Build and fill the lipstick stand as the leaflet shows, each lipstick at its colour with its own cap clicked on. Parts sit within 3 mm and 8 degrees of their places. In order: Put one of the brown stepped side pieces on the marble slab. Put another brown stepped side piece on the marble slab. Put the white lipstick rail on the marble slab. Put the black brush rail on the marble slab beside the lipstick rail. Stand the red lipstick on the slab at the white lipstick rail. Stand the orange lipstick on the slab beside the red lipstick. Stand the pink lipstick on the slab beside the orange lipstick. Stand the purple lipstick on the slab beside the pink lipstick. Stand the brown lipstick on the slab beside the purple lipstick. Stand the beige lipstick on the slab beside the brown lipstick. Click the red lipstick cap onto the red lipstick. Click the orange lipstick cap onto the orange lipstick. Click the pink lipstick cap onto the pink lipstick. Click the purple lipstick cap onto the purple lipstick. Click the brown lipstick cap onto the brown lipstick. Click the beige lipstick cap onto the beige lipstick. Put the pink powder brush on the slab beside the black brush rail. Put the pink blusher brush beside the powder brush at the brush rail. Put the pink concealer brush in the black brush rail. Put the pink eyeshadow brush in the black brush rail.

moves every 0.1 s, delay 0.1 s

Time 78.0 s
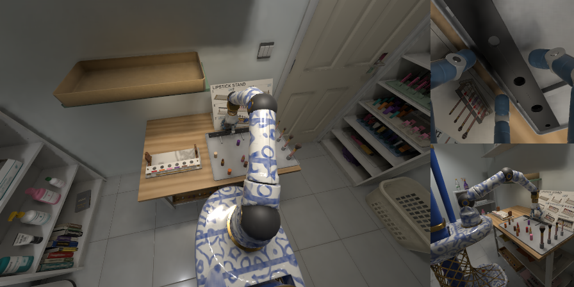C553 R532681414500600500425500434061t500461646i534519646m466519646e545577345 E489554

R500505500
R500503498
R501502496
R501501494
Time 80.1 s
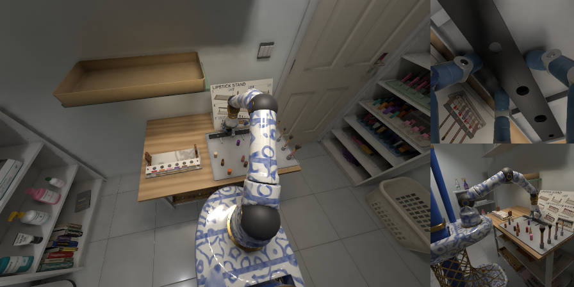C553 R533685411500600500425500434048t500468647i531518646m475514647e545577345 E489554

Rm505497500
Ri500500501m506497499
Ri500500501m506497499
Rt500501500i499499500m503499499
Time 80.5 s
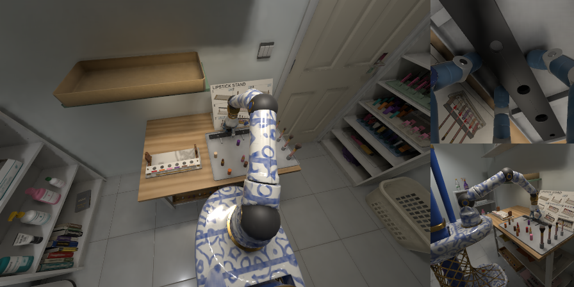C553 R533685411500600500425500434046t500468647i533519647m479511647e545577345 E489554

Rt500505499i493496498m506497497
Rt500507498i489494497m509496496
Rt500506498i490495497
hold
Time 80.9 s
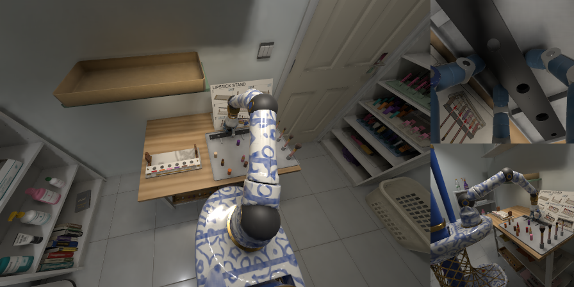C553 R533685411500600500425500434040t500473645i531516647m481509646e545577345 E489554

hold
hold
hold
R500491500
R499482498
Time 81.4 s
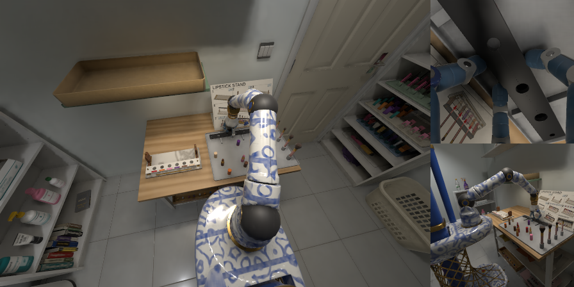C554 R533684411500600500425500434039t500473645i531516646m481508646e545576344 E489554

R497471492
R494464485
R490463475
R486468465
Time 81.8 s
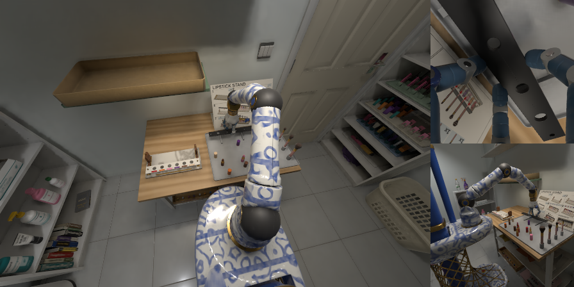C553 R530670405500600501425501434039t500473645i531516646m481508646e545563337 E489554

R481475459e489463471
R478480456
R474485456
R471490458
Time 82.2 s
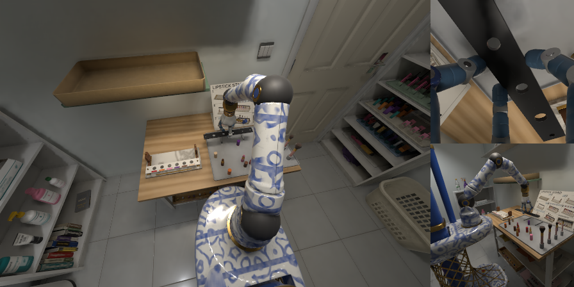C553 R521661387501600501424501435039t500473645i531516646m481508646e540548325 E489554

R466494460
R463496462
R459497466
R456498470
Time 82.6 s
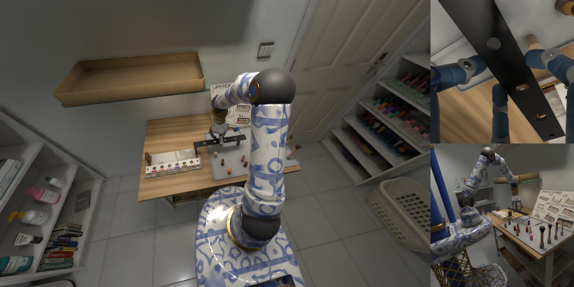C553 R507659373501600501424501435039t500473645i531516646m481508646e533542316 E489554

R454500475
R452500480
R450500486
R448499491
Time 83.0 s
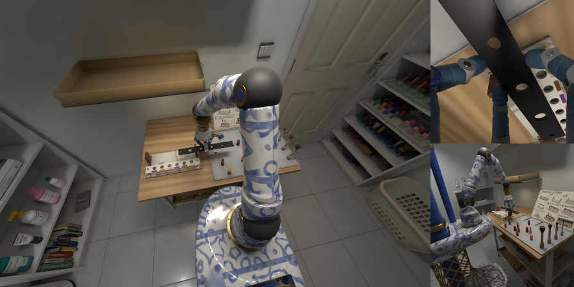C553 R487659363501600501424501435039t500473645i531516646m481508646e523542315 E489554

R447499496
R448500500
R448500504
R449500507500500501500
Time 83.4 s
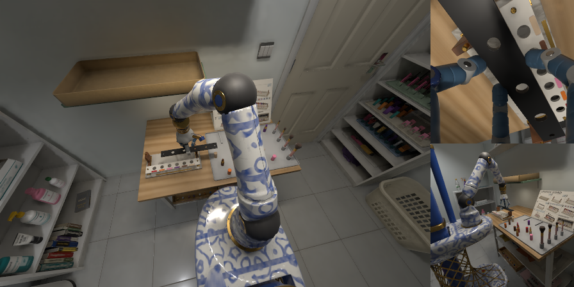C553 R464659362501600500424501434039t500473645i531516646m481508646e511549319 E489554

R453502509
R460505510
R472510509
R484512507
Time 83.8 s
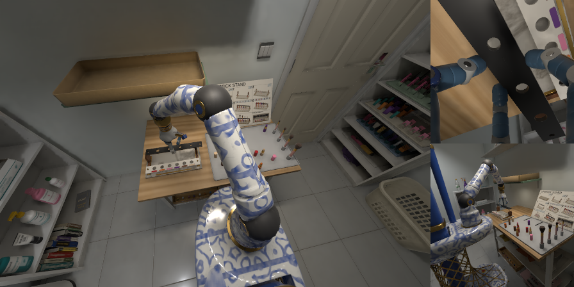C553 R445660366501600500424501435039t500473645i531516646m481508646e501558324 E489554

R493509504
R498505502
hold
hold
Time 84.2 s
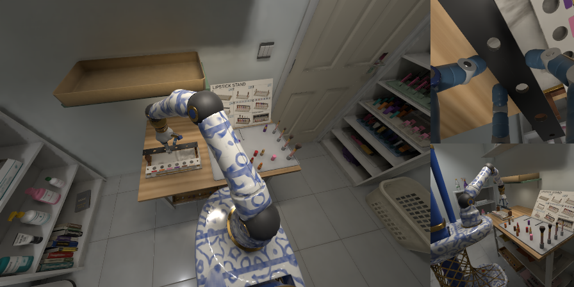C553 R442664368501600501424501434039t500473645i531516646m481508646e499561325 E489554

hold
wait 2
Rm508500497
hold
hold
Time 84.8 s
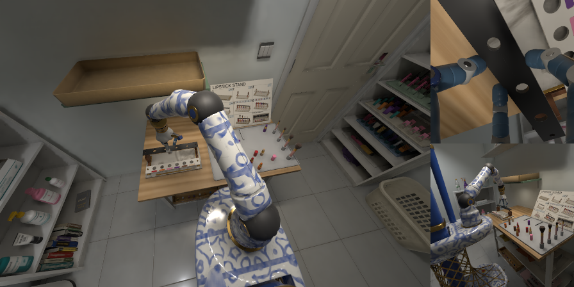C553 R442664368501600501424501434039t500473645i531516646m481508645e499561325 E489554

R500500499m507499498
R498502498499500499500
R497503498
R497504499
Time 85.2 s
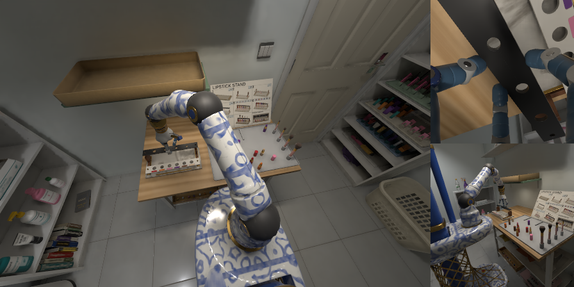C553 R442665367502600500424501434039t500473645i531516646m481508646e498562325 E489554

R499503500
R500504500
R500505500
R500505500
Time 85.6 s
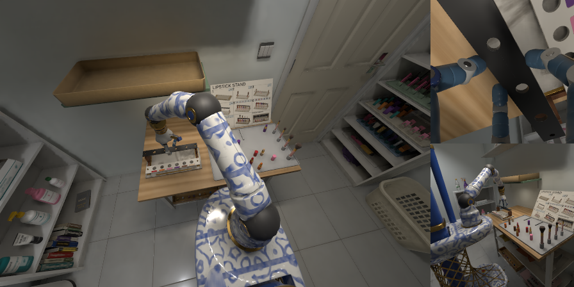C553 R441667367502600500424501434039t500473645i531516646m481508646e497563326 E489554

R500504500m508499497
R501504500
R501504500
hold
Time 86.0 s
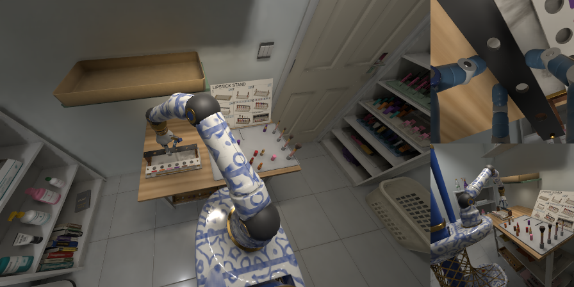C553 R441669367502600500424501434039t500473645i531516646m481508646e497564326 E489554

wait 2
Rt500501500i494498499m505499498
Ri498499500m502500500
Rt500499500i501500500m499500500
Rt500498500i501501500m499501500
Ri501501500m498501500
Rt500497500i502502500m498502500
Rt500493500i505504500m492506500
Rt500493501i504504500m489509501
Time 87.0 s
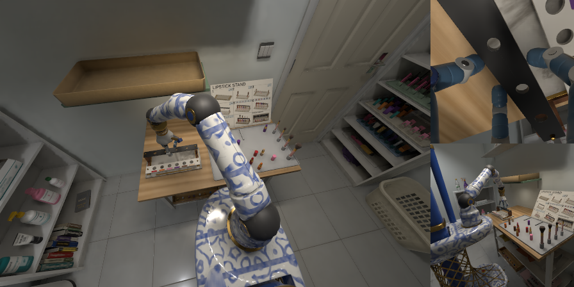C553 R441669367501600500424501434047t500469645i535518647m477510646e497564326 E489554

Ri501502500
Rt500497501i498500500m494506501
R500498500t500497501i499500500m496504500
R500492500i498499500
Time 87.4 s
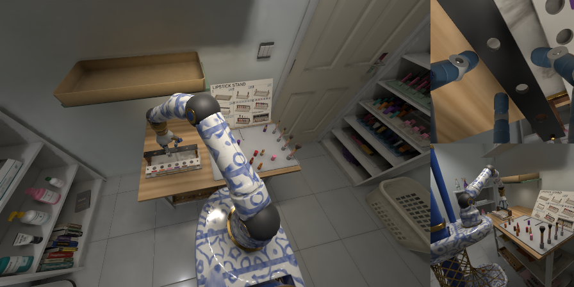C553 R441668367501600500425501434061t500463647i535520647m467518647e497564326 E489554

R504485499t500498500
R515482497500501500500
R527483496500502500500t500504500i497499500m503498500
R539489495500504500500t500510500i493496500m508495500
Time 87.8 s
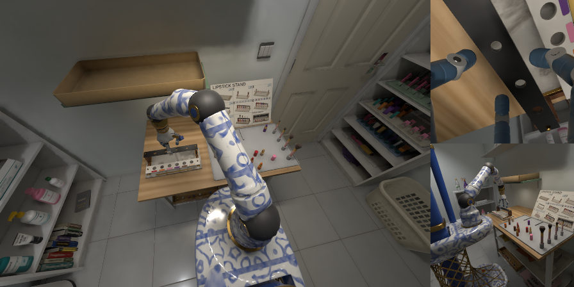C553 R450661366501600500423501436059t500464647i533519647m467519647e502557324 E489554

R548496495500506499500t500512500i489494500m511494500
R551499495500507499500t500511500i489494500m511494500
R551500494499507500500t500505500i495497500m505498500
R551500494499506500500t500503500i495497500m504498500
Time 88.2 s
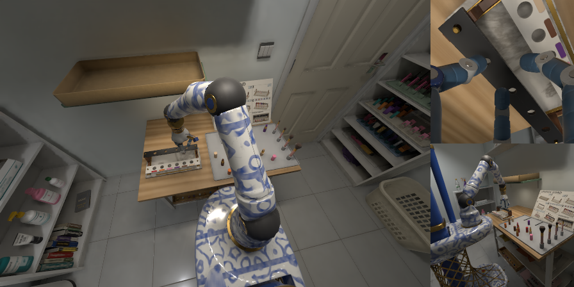C553 R469661363501600500418501443036t500475647i523513647m478513647e514547319 E489554

R551500495500506499500t500503499i496498499m504498499
R551500494500507499500t500507498i492495497m508495497
R551500494499507500500t500501499i498499499m502499499
R551499495499507500500t500498501i501500501m499501501
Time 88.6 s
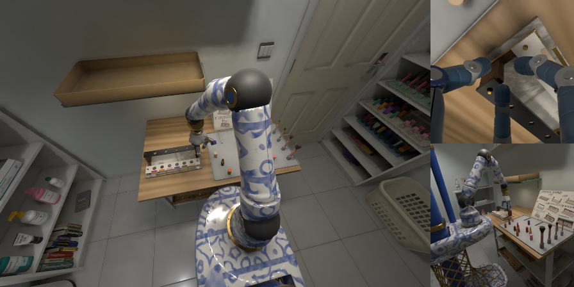C553 R494661360500600500412500453025t500479645i518510645m483510645e525541314 E489554

R551499495500507499500
R551500494500507499500i502501501
R551500494500507499500
R552500495500507499500m499500500
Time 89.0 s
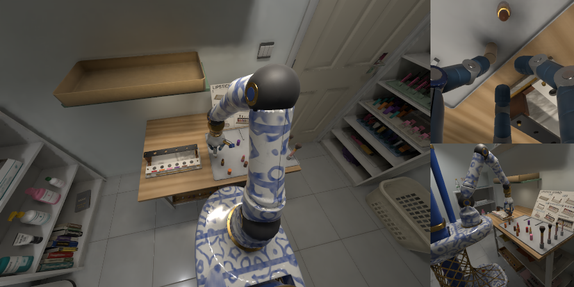C553 R516661357501600501407501463031t500476647i520511647m480512647e534537308 E489554

R551500495500506500500
R551500494499506500500
R551500494499507499500
R551500494500507499500
